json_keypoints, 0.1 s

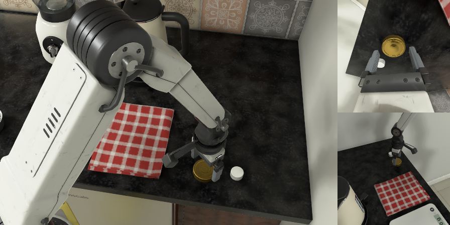R 500 12 934, 0 0 -100, 0 100 0, 68. Camera 181 -293 1681, 36 51 -78, 82 -58 -1
{"arm": {"points": [499.9, 12.4, 1053.9, 499.7, -31.9, 934.0, 499.7, 56.0, 933.7]}}

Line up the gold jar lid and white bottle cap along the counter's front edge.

{"arm": {"points": [499.9, 12.5, 1094.9, 499.8, -31.9, 975.0, 499.7, 56.0, 974.7]}}
